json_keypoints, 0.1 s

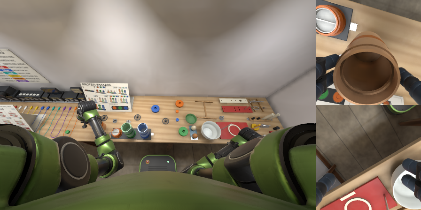R 190 -520 213, 0 0 -100, 48 88 0, 88, tips 0 -53 145, 12 52 147, -12 52 147. L 392 486 205, 1 1 -100, -15 99 1, 70, tips 0 43 145, 12 -44 147, -12 -44 147. Base. Camera 99 0 968, 51 0 -86, 0 -100 0
{"right": {"points": [190.4, -519.7, 333.3, 164.4, -566.7, 213.3, 216.5, -472.5, 213.4], "thumb": [0.0, -52.8, 145.3], "index": [11.5, 52.2, 146.8], "middle": [-11.5, 51.7, 146.7]}, "left": {"points": [391.2, 484.6, 325.2, 385.2, 530.7, 205.8, 399.0, 441.9, 204.6], "thumb": [0.0, 42.6, 145.0], "index": [11.5, -44.2, 146.6], "middle": [-11.5, -44.5, 146.7]}, "base": [0.0, 0.0, 0.000]}

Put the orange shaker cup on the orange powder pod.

{"right": {"points": [190.3, -519.8, 333.3, 164.1, -567.1, 213.2, 216.7, -472.1, 213.4], "thumb": [0.0, -52.8, 145.2], "index": [11.5, 53.0, 146.7], "middle": [-11.5, 52.1, 146.7]}, "left": {"points": [372.4, 413.2, 330.6, 362.5, 449.9, 210.8, 383.5, 378.0, 210.5], "thumb": [0.0, 25.6, 143.2], "index": [11.5, -29.2, 145.6], "middle": [-11.5, -30.5, 145.7]}}
